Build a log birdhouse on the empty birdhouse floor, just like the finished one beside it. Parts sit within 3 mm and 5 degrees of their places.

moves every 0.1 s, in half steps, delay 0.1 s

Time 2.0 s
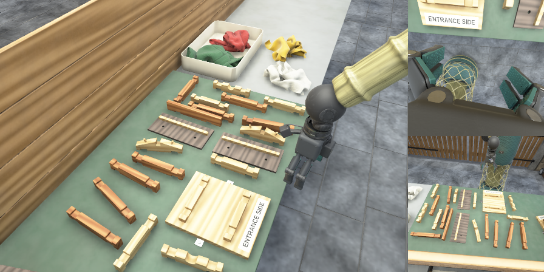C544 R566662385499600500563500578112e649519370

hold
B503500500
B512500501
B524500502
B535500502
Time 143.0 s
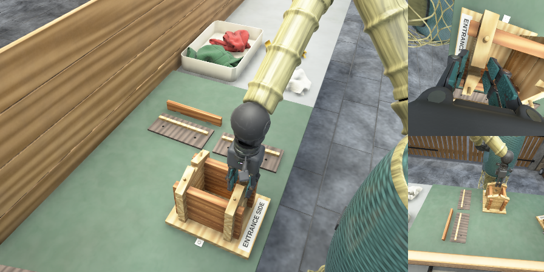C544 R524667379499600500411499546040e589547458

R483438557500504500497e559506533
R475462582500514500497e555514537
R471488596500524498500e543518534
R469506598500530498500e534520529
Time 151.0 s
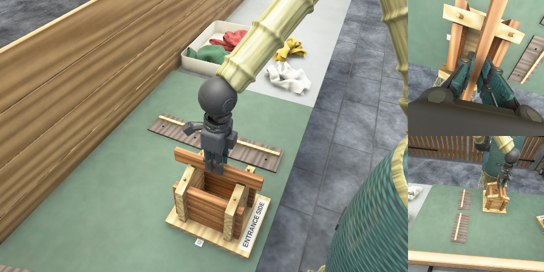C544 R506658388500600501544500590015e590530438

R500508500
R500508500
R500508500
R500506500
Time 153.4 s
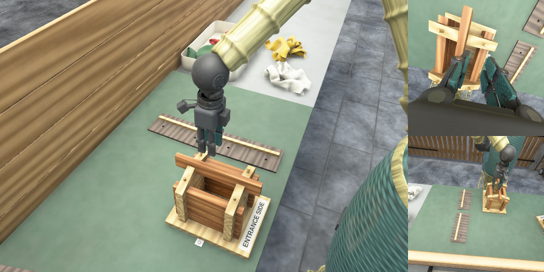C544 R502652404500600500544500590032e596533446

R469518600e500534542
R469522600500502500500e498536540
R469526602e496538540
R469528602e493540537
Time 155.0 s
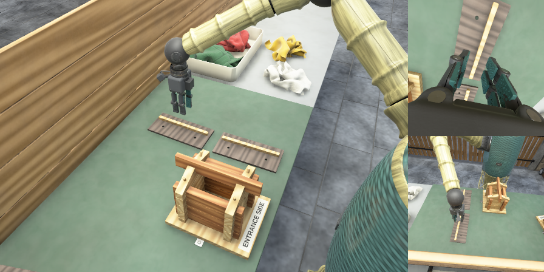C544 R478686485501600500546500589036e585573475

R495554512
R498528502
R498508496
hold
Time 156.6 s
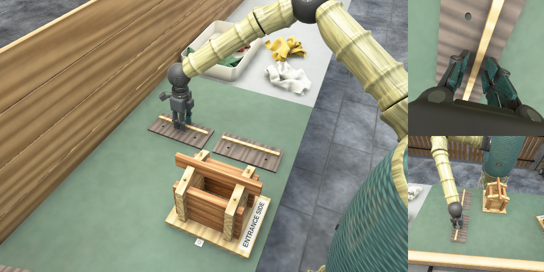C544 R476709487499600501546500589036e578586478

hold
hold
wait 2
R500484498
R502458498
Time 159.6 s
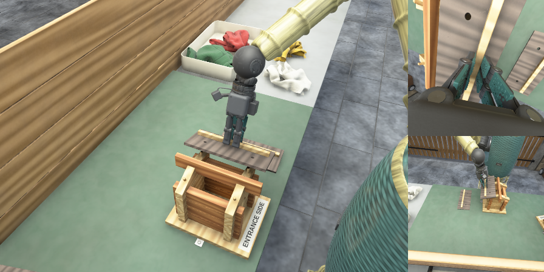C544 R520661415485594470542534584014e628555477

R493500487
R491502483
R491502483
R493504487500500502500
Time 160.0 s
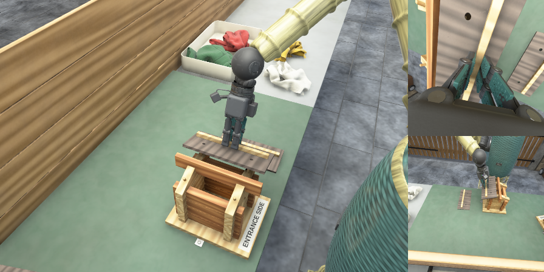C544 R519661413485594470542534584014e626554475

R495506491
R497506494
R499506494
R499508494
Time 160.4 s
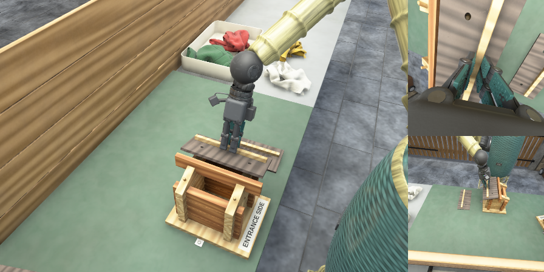C544 R518662411484594470542534584014e623553475

R498510496
R498508498
hold
hold
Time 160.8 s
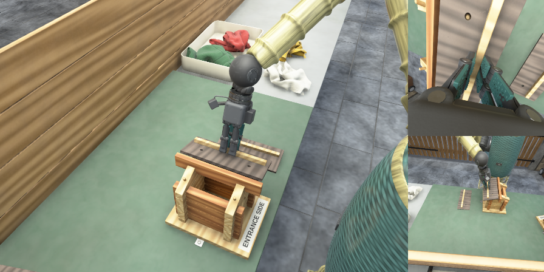C544 R517664410484594470542534584014e622553474

hold
R500504496
R499512494
R499512494
R498506496500500500516
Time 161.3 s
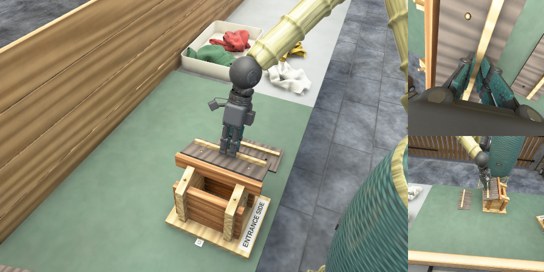C544 R517666410484594470542534584014e620553474

hold
R500500498
hold
R500496502
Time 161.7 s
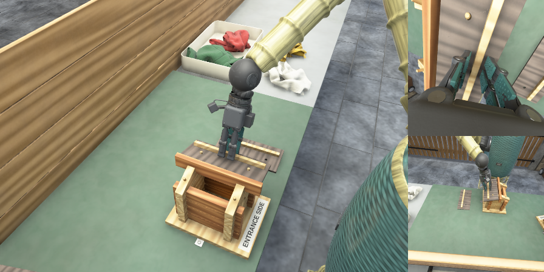C544 R517667409484594470541534584030e620553474

R507470513
R516452528502500498500e551500509
R531472557508498497500e557506511
R543508582513498493506e555510513
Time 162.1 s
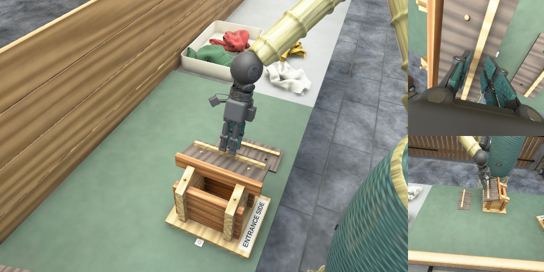C544 R519661412484594470542534584030e625553475

R548534593513498491500
R548546591515500491500
R548552589517500491500e528508507
R547554585517498491500e521510508
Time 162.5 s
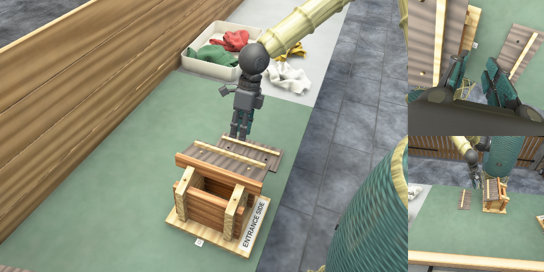C544 R528666431489597479542524587036e636555477

R543564582517498491500e509510507
R541570578517498491500e497508506
R534576565517500491500e482506504
R528578551517500491500e466506503
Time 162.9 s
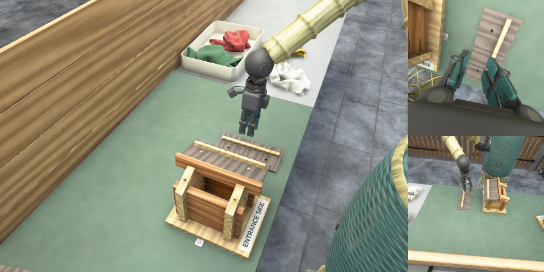C544 R538679448495599490542512590036e640558480

R517570532515500493500e456504500
R509556517510498495500
R504530504
hold
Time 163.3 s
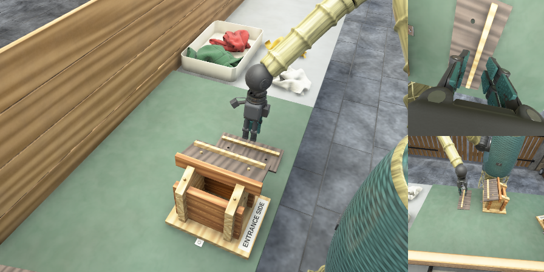C544 R542694456499600499542501591036e632560480

hold
hold
R500522500502502500500
R500544502
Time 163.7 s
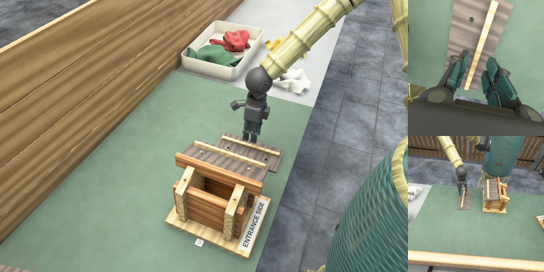C544 R542695456500600500542500591036e631560480

R500556500e467522511
R500552500e471524513
R500538500500500502500
R500522500502500502464
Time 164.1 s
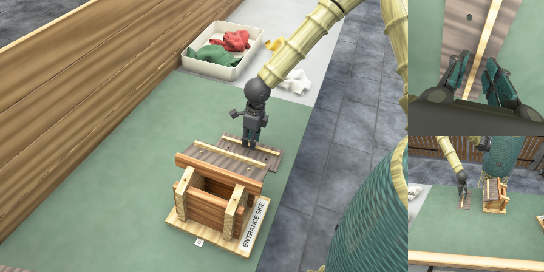C544 R542706457500600500542500591036e624564482

R500510498
hold
hold
hold
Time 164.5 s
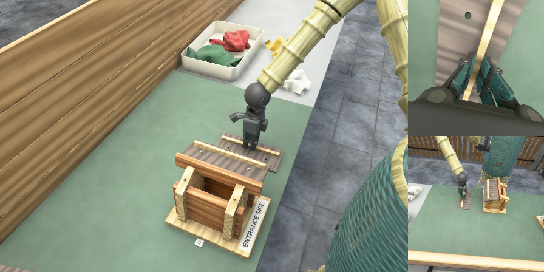C544 R542709457499600501543500590013e621564482

hold
R498494500
R498472500
R498446498e537480493
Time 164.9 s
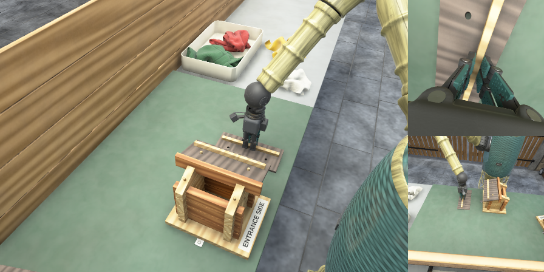C544 R542708457499600501543500591014e622564482

R498418496498498500500e555474489
R499404494498490500500e564472486
R495396491498474500500e567480490
R493396487496458502500e565492496
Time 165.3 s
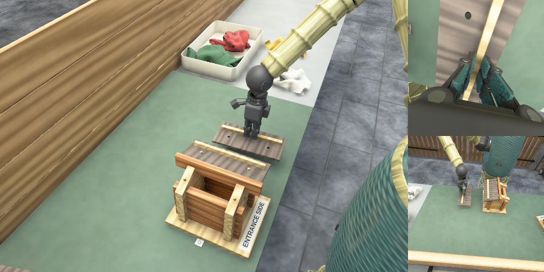C544 R542691456498600500537500593014e632559480

R492402481494448501500e558502501
R488408477492444499500
R484412474492444499500
R481414468492442499500e512502501
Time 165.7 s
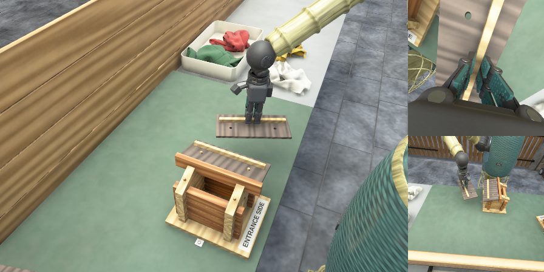C544 R540669452499600495499505600014e644558479

R480418460494442499500e498500500
R476422454494442497500e482494496
R473432445492442495500
R468440437492442495500
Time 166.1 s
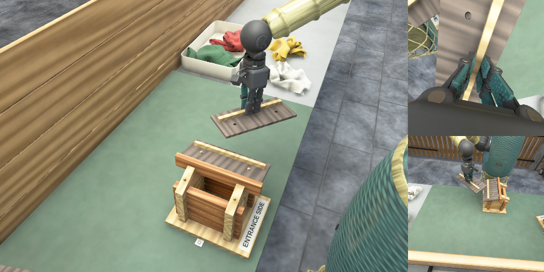C544 R536652443503600492457509590014e644557479

R464450430494444497500
R462458426494442495500e431486488
R461470424494442495500e421492487
R459480422494444495500e413492482
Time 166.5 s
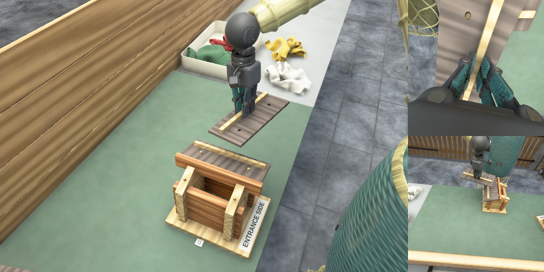C544 R528642428511599491424514563014e632553476

R459490418495444493500e408492478
R457496416497442494500e402496475
R457504416497444494500e400500471
R459510420499444494500e401502467
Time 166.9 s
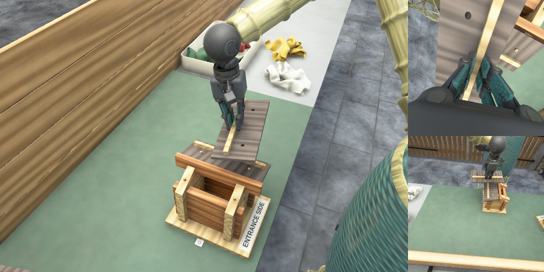C544 R519640410519598495405519525014e612551471

R459512420499444494500e399504463
R459512420499444494500e399506459
R459514418501442494500e402508453
R459518420501442494500e402512449
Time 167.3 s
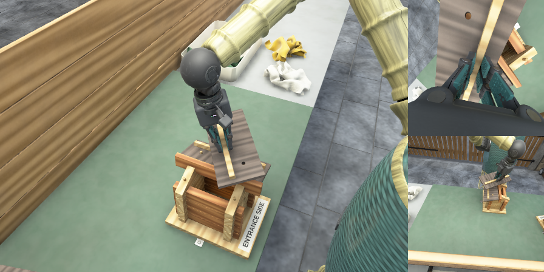C544 R510643393524597504405524483014e590552463

R459520420501442494500e405514445
R459522422502444496500e409516442
R459526422502444496500e413518438
R463530424504444496500e417520436
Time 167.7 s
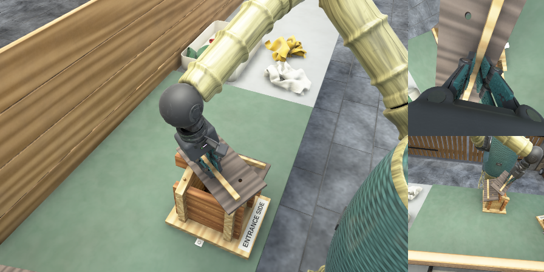C544 R501648376524596516422529445014e569555451

R466538433504446496500
R471544443504450496500
R479546462502458498500
R488540479502470500500
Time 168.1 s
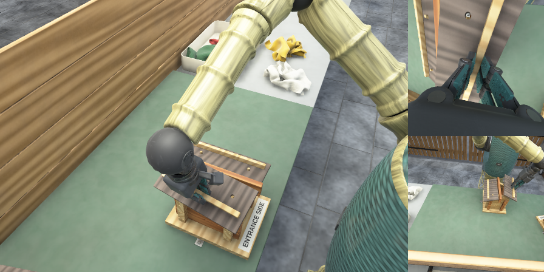C544 R494656362519594528450534420014e552560437

R497522494500484500500e484516497
R500506500
hold
hold
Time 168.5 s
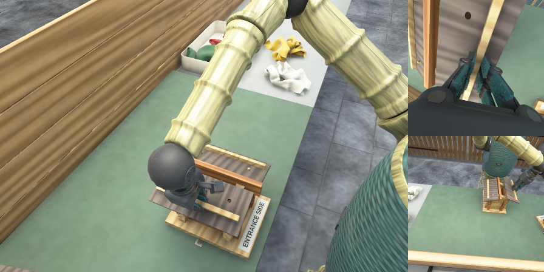C544 R493661360516594530459534415014e548563435

hold
hold
hold
R502498502
hold
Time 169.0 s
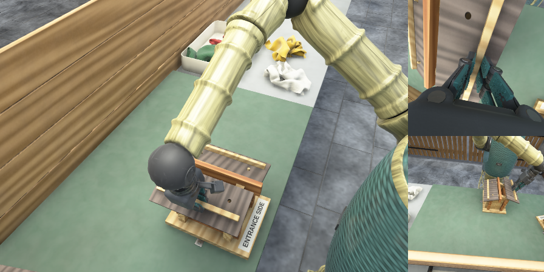C544 R493661360516594530458534415014e548563435

hold
hold
R505502507
R511502513
R514502517500500502500
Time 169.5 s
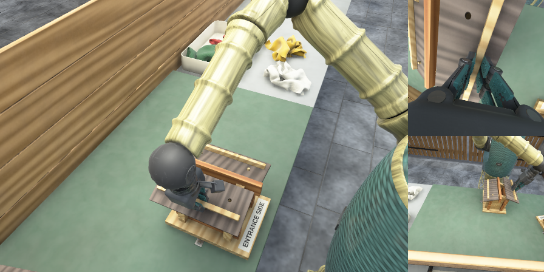C544 R493661361516594530458534416014e549563436

R513502515
R509504511
R505506507
R504506504
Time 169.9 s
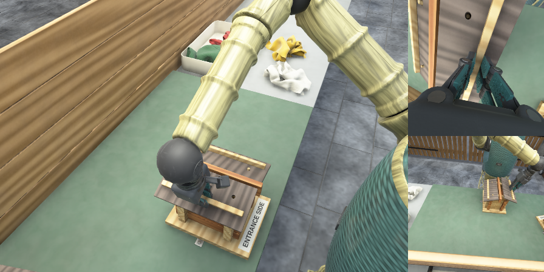C544 R496662364515594530458533415014e551562439

R502506504
R502508504
R502510502e499510508
R502508502
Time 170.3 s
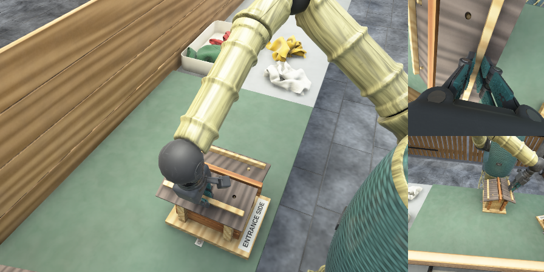C544 R496664365515594530458533415014e551563439

hold
hold
R500498498
hold
hold
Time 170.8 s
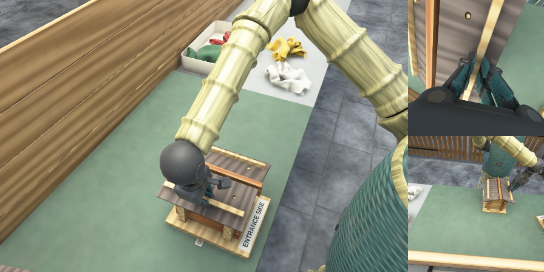C544 R497665366515594530458533415014e551564440

R500504502
R502510502
R502510502
R502508502500500500516
hold
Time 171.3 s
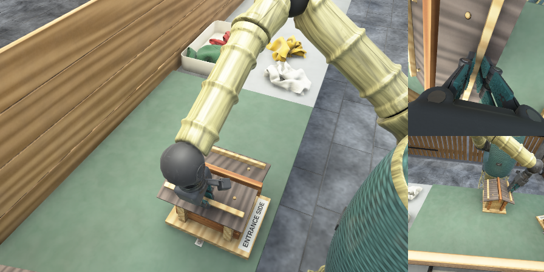C544 R497666366515594530458533415014e551565440

hold
hold
R500496498
R497474494
